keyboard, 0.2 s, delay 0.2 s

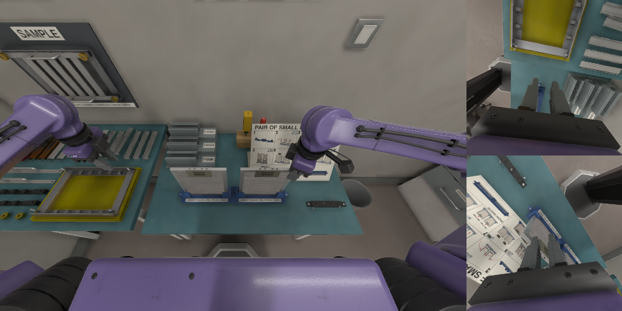R 192 439 238, 0 100 0, -46 0 -89, 19. L -414 440 280, 0 100 0, 0 0 100, 26. Base. Head 0 55. Camera 1451, 0 82 57, 100 0 0

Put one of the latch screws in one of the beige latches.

R> d46 f12 s5 e8
